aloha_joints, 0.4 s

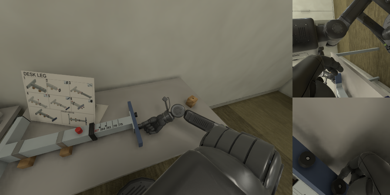R joints -24 50 9 121 94 -58 109, 329 -219 59, 32 95 2, 13 -3 -99, 13, tips 12 28 125, 18 67 126, 7 44 70, -10 42 62, -22 41 57. L joints -49 60 60 111 -46 104 31, 215 391 174, 49 -57 -66, 77 64 1, 81, tips 15 2 124, 23 -94 125, 6 -95 125, -10 -41 66, -22 -40 59. Torso joints 285. Base. Head -37 42. Camera 78 -50 579, 56 -45 -70, -61 -79 3
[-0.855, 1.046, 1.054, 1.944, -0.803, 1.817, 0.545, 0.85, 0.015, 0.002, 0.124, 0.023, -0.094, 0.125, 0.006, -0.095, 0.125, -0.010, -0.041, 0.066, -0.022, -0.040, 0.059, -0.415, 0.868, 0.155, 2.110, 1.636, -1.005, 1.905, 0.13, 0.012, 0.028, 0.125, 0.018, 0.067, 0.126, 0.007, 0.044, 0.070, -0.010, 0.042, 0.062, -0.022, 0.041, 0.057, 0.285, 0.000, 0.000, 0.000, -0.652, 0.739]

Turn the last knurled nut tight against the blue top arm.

[-0.855, 1.046, 1.054, 1.944, -0.803, 1.817, 0.545, 0.85, 0.015, 0.002, 0.124, 0.023, -0.095, 0.125, 0.006, -0.096, 0.125, -0.010, -0.041, 0.066, -0.021, -0.040, 0.058, -0.414, 0.868, 0.156, 2.109, 1.639, -1.006, 1.904, 0.21, 0.013, 0.022, 0.125, 0.017, 0.072, 0.126, 0.007, 0.044, 0.070, -0.010, 0.042, 0.062, -0.022, 0.041, 0.057, 0.285, 0.000, 0.000, 0.000, -0.652, 0.739]
